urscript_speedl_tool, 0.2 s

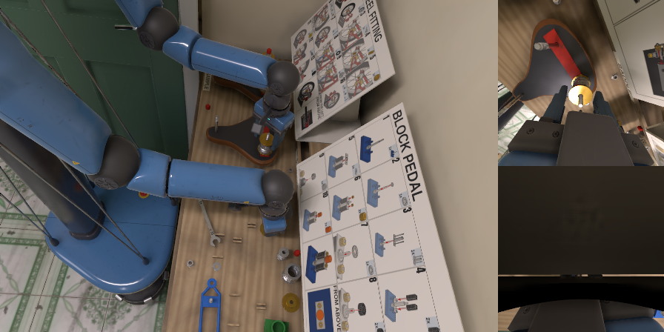R 145 836 329, 10 99 2, 14 0 -99, 24. L 134 757 557, 0 100 -1, 74 -1 -68, 51. Base. Camera 865, 9 85 52, 99 -11 0

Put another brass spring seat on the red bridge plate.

speedl(in_tool([0.010, -0.021, -0.115, 0.00, 0.00, 0.00]), a=5) # right
rq_move(216) # right
speedl(in_tool([0.003, -0.007, -0.113, 0.00, 0.00, 0.00]), a=5) # left
rq_move(117) # left
set_base([0.000, 0.000, 0.00])
